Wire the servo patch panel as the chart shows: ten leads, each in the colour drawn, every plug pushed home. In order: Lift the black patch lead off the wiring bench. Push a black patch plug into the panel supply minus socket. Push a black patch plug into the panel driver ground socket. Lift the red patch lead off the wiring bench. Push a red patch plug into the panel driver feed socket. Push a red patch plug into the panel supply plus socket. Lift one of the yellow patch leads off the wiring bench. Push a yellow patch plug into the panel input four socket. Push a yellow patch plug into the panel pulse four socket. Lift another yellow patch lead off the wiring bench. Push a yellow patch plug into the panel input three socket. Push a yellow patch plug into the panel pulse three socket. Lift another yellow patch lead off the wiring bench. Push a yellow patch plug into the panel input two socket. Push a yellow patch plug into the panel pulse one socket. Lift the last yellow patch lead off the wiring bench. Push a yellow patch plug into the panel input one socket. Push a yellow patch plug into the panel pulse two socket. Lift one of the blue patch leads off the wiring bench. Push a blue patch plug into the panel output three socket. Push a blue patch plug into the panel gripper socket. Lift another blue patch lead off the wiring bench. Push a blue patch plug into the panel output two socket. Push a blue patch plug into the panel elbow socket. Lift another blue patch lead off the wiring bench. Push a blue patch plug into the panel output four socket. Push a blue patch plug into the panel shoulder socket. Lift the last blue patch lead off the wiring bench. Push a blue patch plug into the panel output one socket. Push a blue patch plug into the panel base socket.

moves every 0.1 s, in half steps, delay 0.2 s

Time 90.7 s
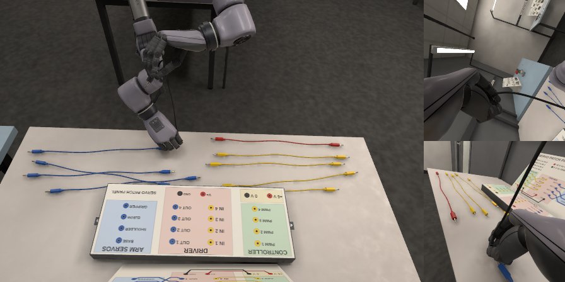C553 R476700402528595516557497418006t515535624i521558625m505554625r489551621l471552610e446669492 L468613388447568450583552482005t515465624i521445625m505445625r489451622l471449610e518636472

R502482502i499489496 L510514498508496498500
R502464502m500493497 L518526498514490496500
R502450500502500500500t503517494i499489496 L524534496520486494500
R498444498500498500500 L528542496524484492500
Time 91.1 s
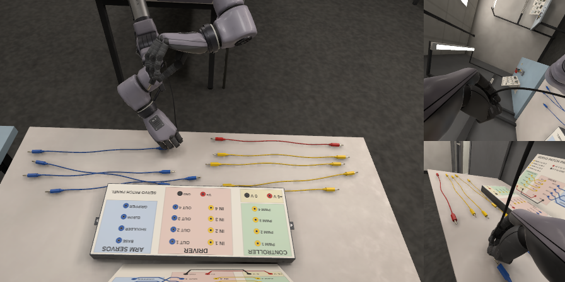C553 R476697402528595516557497418005t514536624i521558625m505555625r489551621l471552610e447668492 L470615387449571451584552487005t515465624i521445625m505445625r489451622l471449610e518636472

R494442494496498502500t503518493i499488495 L530544496526482492500
R490444490494496502500m500493496 L532544498524482494500
R486442488492494502500 L534544500524480494500
R478442486490492502500t504519493i499487495m500492496 L532542500526478492500
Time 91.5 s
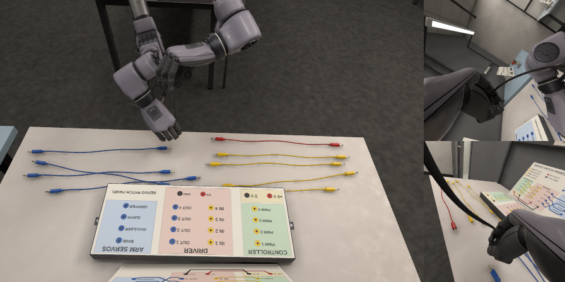C553 R475685401527595514558496419005t514536624i521558625m505555626r489551621l471552610e447665490 L476625387458581459587548507005t515465624i521445625m505445625r489451622l471449610e518640472

R474438482488492502500 L532540500526480492500t503481493i499513495m500507496
R466434480486490502500t504520492 L532540500524478494500
R464434480484488502500 L534538502522478494500t503480492m500508496
R456430478480488504500 L534538504524478494500
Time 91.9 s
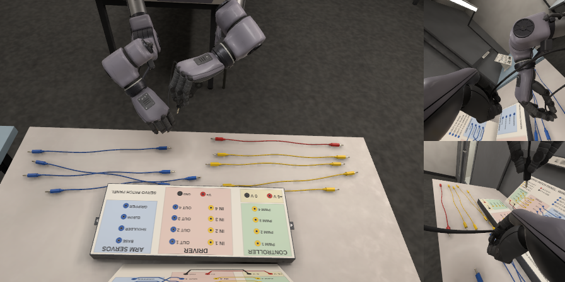C553 R470671398524597508563490423004t515537624i521558625m505554625r489551621l471552610e444660485 L484635387468590470587540529005t515465624i521445626m505445625r489451622l471449610e519643473

R454428476478486504500t504521492i499486495 L532536504522478496500t503480493i499514494
R454430478478486502500t504521491i499485494 L530532504520478496500
R458436482480488502500t504522491 L526526506516482496500
R468454486484492502500 L518520504512488496500
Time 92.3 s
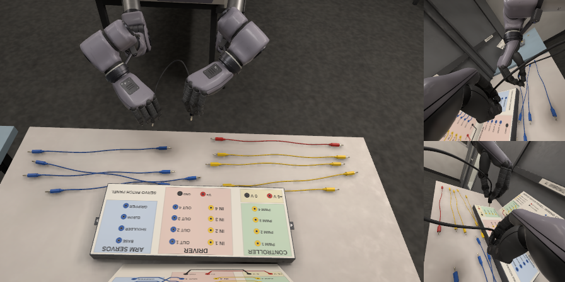C553 R460656392522598495571481432004t515537624i521558625m505554625r489551621l471552610e437654480 L492643388476595481581531550005t515465624i521444626m505445625r489451622l471449610e520647475

R482474492490494502500 L510512502506492498500t502484495i499511496m500507497
R492488496
hold
R500500500 L500498500502500500500i499512495
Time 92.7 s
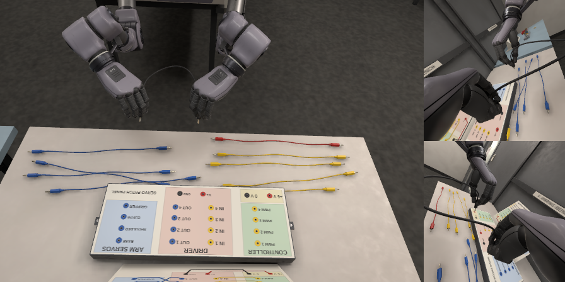C553 R454647390521597486575475439004t515537624i521558625m505554625r489551621l471552610e432649477 L496647389479597486577525559005t515465624i521444626m505445625r489451622l471449610e521649475

hold
hold
hold
B501501500
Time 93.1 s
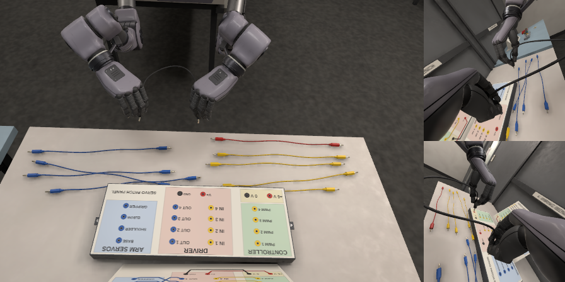C553 R454647390521597486575475439004t515537624i521558625m505554625r489551621l471552610e431648477 L496647389479597487577525559005t515465624i521445626m505445626r489451622l471449610e521649475

B508504500
B520509500
B533515500
B544520500
B550524500
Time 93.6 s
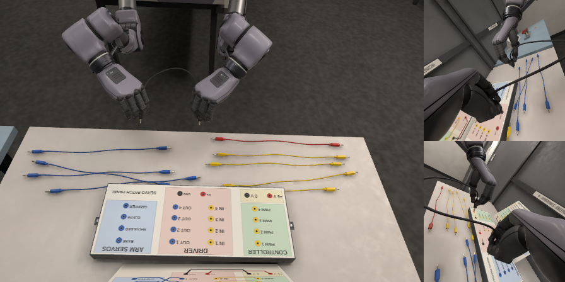C553 R455647387520597487575476438004t515537624i521558625m505554625r489551621l471552610e433649473 L497647386479597487577524559005t515465624i521445626m505445626r489451622l471449610e522649471

B552524500
B549523500
B541519500
B531514500
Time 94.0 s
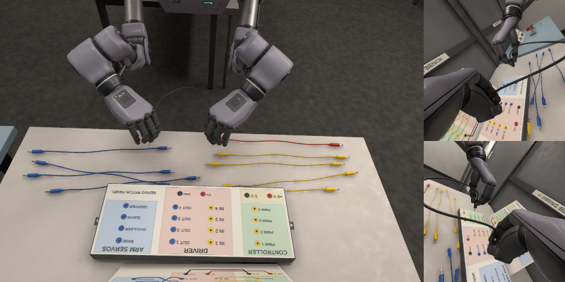C553 R466647364521597486575475439004t515537624i521558625m505554625r489551621l471552610e443649451 L507647364479597487577525559005t515465624i521445626m505445626r489451622l471449610e532649450

B518508500
L496504506500500500500
hold
hold
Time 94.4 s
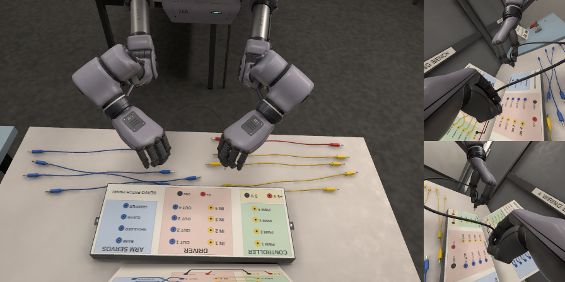C553 R472646349521597486575475439004t515537624i521558625m505554625r489551621l471552610e449648437 L514646349479597487577525559005t515465624i521445626m505445626r489451622l471449610e539649436

hold
hold
hold
hold
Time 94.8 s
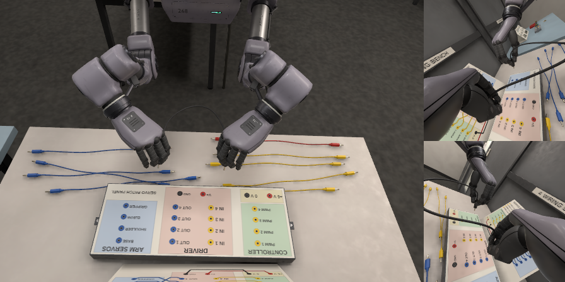C553 R472647350521597486575476439004t515537624i521558625m505554625r489551621l471552610e449649437 L513647350479597487577525559005t515465624i521445626m505445626r489451622l471449610e538649436

hold
R506500500504500498500 L510500498504500500500
R512502502508502494500 L522500498510498498500
R522506504514504488500 L542502498520494498500
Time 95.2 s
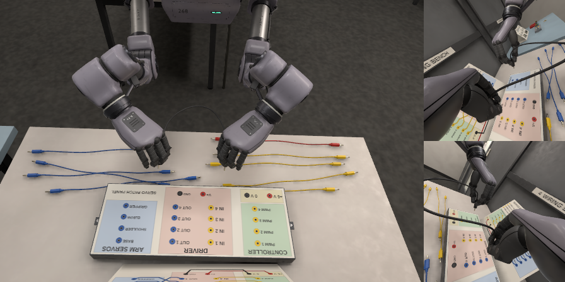C553 R472647350521597486575475439004t515537624i521558625m505554625r489551621l471552610e449648437 L513647350479597487577525559005t515465624i521445626m505445626r489451622l471449610e538649436

R528512504522504486500 L558508500528494498500
R534518506526504484500 L574516504532492498500
R534528506526504484500 L576528506532490498500
R522560506520504490500t504521491i499484493 L554554506524492498500t503482493m500507496
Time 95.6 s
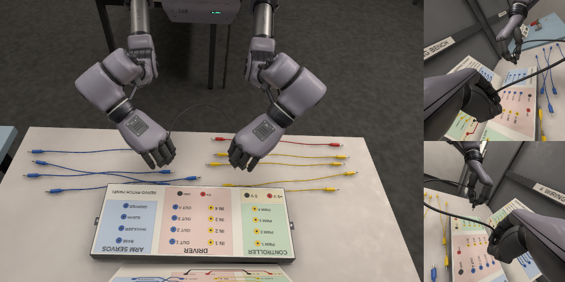C553 R476648351528596496572477434004t515537624i521558625m505554625r489551621l471552610e450647437 L522648350481598500575515564005t515465624i521445626m505445626r489451622l471449610e544643433

R508588502510502496500 L522578502512496500500
R500604502 L506600502
R498602502 L502606502t503483494
R500596500498500500500 L500600500
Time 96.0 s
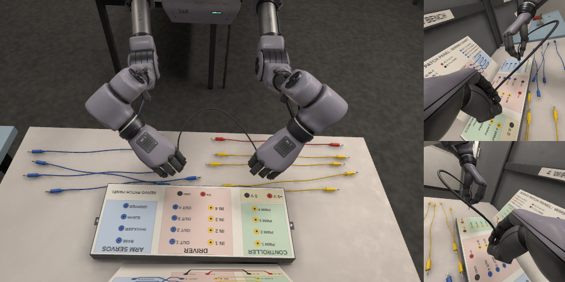C553 R482660352535593510568481430004t515537624i521558625m505554625r489551621l471552610e450650438 L533659351481597517572502570005t515465624i521444626m505445625r489451622l471449610e551642432

R500580500 L500582500498500500500
R500558500 L500560498t503482493i499513495
R500538500 L500540500t502484495i499511496
R500522498 L500522500
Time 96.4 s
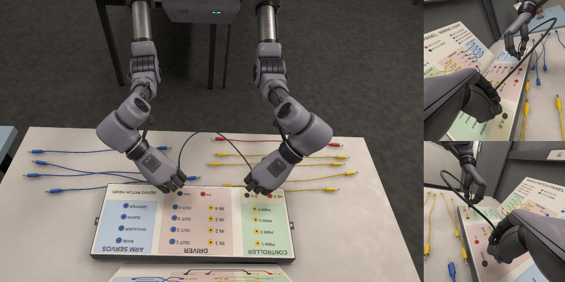C553 R482681353536593509569481430004t515537624i521558625m505554625r489551621l471552610e450658442 L533680351481597517572502570005t516465624i521444626m505445625r489451622l471449610e551652436

R500512498 L500512500
R500504500
hold
hold
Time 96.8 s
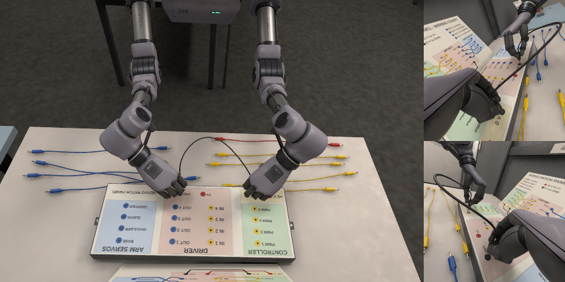C553 R482687353536593509568481430004t515537623i521558625m505554625r489551621l471552610e450660443 L533686351481597516571502570005t516465624i521444626m505445625r489451622l471449610e551654437

hold
hold
hold
R498502498502500500500 L498504498500500496500
R496504496502500498500 L496506496
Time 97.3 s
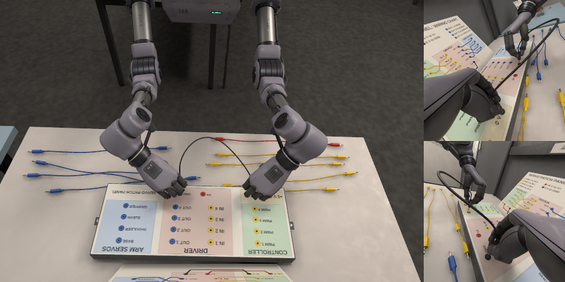C553 R482687353536593509568481430004t515537623i521558625m505554625r489551621l471552610e450660443 L533686351481597516571502570005t516465624i521444626m505445625r489451622l471449610e551654437

R496506496502500498500 L498508498500500496500
R500508498 L500510500
R502508500 L500508500
R500508500 L500506500
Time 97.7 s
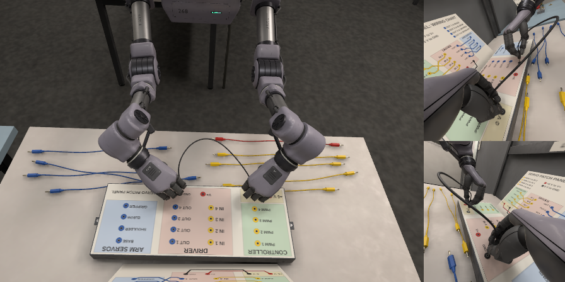C553 R481688352536593510568481429004t515537624i521558625m505554625r489551621l471552610e449659442 L533687351483597516572501570005t516465624i521444626m505445625r489451622l471449610e550653437

R500506500 L500506500
R500506500 L498508500
R500506502 L500506500
R500506502 L500506502
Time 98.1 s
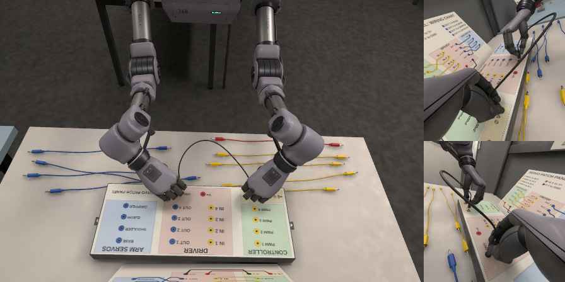C553 R481690352536593511568481429004t515537623i521558625m505554625r489551621l471552610e449659442 L533689351484597516572500570005t516465624i521444626m505445625r489451622l471449610e550654437

R500504500
hold
Lt502481493i499513494
Lt502479492i499514494
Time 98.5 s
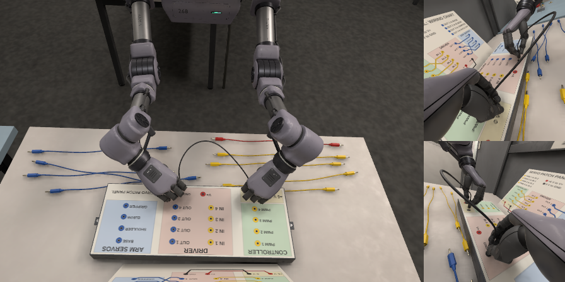C553 R481691352536593510568481429004t515537623i521558625m505554625r489551621l471552610e449660443 L533690351484597516572500570005t516465624i521444626m505445625r489451622l471449610e550654437

Rt505524490i498482492 Lt503473488i499517492m500509495
R498504502t505526489i498480491m500492496 L500504502t504471487i499518492m500510495
Rt505526488
R498506502 L500506502m500512494
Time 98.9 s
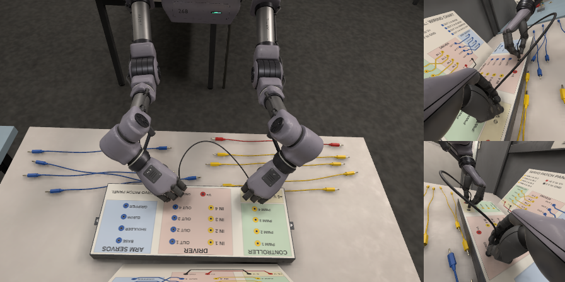C553 R481691352536593510568481429004t515537623i521558625m505554625r489551621l471552610e449660443 L533690351484597516572500570004t515464624i521445625m505445625r489451622l471449610e550654437

R498508502 L500508504
R498510502 L500510504
R498512504 L500512506
R498514506 L502514508
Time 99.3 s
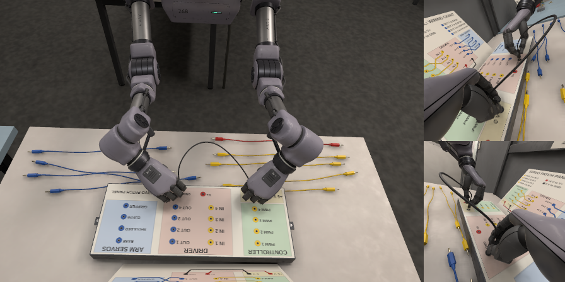C553 R481691352537593510568481429003t516538623i521558625m505554625r489551621l471552610e449660443 L533690351484597516572501570004t515464624i521445625m505444625r489451622l471449610e550655437

R498516508 L502516508
R498516508 L502516508
R498520510 L500520510
R498524510 L500522510
